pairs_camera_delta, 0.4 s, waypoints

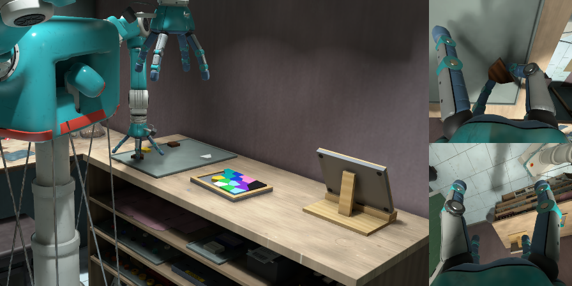R -86 -144 1084, -5 96 28, 36 -25 90, 126, tips 0 -73 123, 72 0 123, 0 72 123, -72 0 123. L -289 43 2069, -4 96 28, 2 28 -96, 29, tips 0 21 123, 90 0 114, 0 -21 123, -92 0 112. Base. Camera 676, 5 -96 -28

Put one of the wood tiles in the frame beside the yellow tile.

R: position x=+1 y=+0 z=+0 middle middle_x=+0 middle_y=+0 middle_z=+0 | L: position x=+71 y=-11 z=-55 rotation rx=+0.4 ry=+9.5 rz=+2.3 grip=-15 thumb thumb_x=+0 thumb_y=-6 thumb_z=-2 index index_x=-1 index_y=+0 index_z=+0 middle middle_x=+0 middle_y=+7 middle_z=-3 ring ring_x=+7 ring_y=+0 ring_z=+4 | base forward=+1 left=+0 turn_left=+0.0
